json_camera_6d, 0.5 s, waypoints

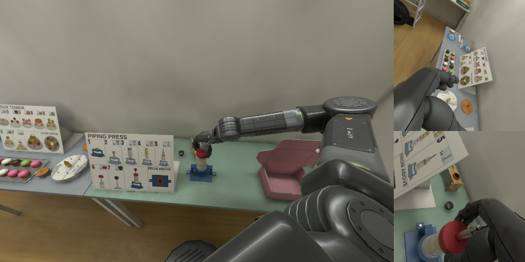R 26 98 622, 0 75 66, -70 -47 53, 52, tips 16 14 124, 24 81 126, 6 80 125, -10 43 56, -22 42 51. L -502 -42 257, -7 -29 96, 96 -29 -2, 96, tips 15 12 123, 21 -106 124, 4 -106 125, -13 -107 122, -28 -104 102. Base. Head -28 42. Camera 684, 0 -74 -67
{"right": {"position": [0.026, 0.098, 0.622], "rotation": [-0.711, 0.467, -0.525, -0.703, -0.470, 0.534], "gripper": 0.052, "thumb": [0.016, 0.014, 0.124], "index": [0.024, 0.081, 0.126], "middle": [0.006, 0.080, 0.125], "ring": [-0.010, 0.043, 0.056], "little": [-0.022, 0.042, 0.051]}, "left": {"position": [-0.502, -0.042, 0.257], "rotation": [-0.284, -0.913, -0.292, 0.957, -0.291, -0.021], "gripper": 0.096, "thumb": [0.015, 0.012, 0.123], "index": [0.021, -0.106, 0.124], "middle": [0.004, -0.106, 0.125], "ring": [-0.013, -0.107, 0.122], "little": [-0.028, -0.104, 0.102]}, "base": [0.000, 0.000, 0.000], "head": [-0.489, 0.732]}

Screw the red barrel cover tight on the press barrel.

{"right": {"position": [0.027, 0.098, 0.622], "rotation": [-0.964, -0.179, 0.195, 0.265, -0.643, 0.719], "gripper": 0.037, "thumb": [0.018, 0.035, 0.120], "index": [0.023, 0.069, 0.124], "middle": [0.006, 0.068, 0.122], "ring": [-0.011, 0.043, 0.055], "little": [-0.021, 0.041, 0.051]}, "left": {"position": [-0.502, -0.041, 0.257], "rotation": [-0.283, -0.913, -0.293, 0.957, -0.290, -0.021], "gripper": 0.096, "thumb": [0.015, 0.012, 0.123], "index": [0.021, -0.106, 0.124], "middle": [0.004, -0.106, 0.125], "ring": [-0.013, -0.107, 0.122], "little": [-0.028, -0.104, 0.102]}, "base": [0.000, 0.000, 0.000], "head": [-0.490, 0.732]}
